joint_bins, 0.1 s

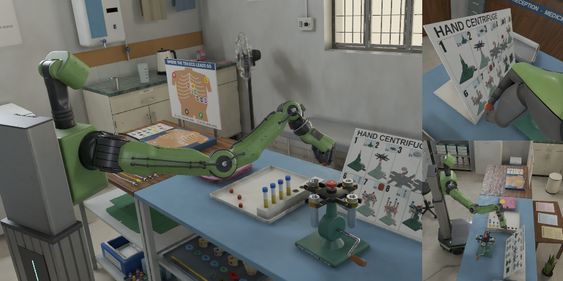R joints 62 47 53 -91 63, 564 -662 189, 29 2 -96, -8 -100 -5, 4, tips 15 32 124, 16 57 125, 7 45 63, -10 42 56. Torso joints 597. Base. Camera -766 -1141 791, 77 55 -33, 55 -83 -10

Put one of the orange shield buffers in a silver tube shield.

129 136 128 125 134 0 128 128 128 128 128 128 128 128 128 128 128 128 128 128 128 128
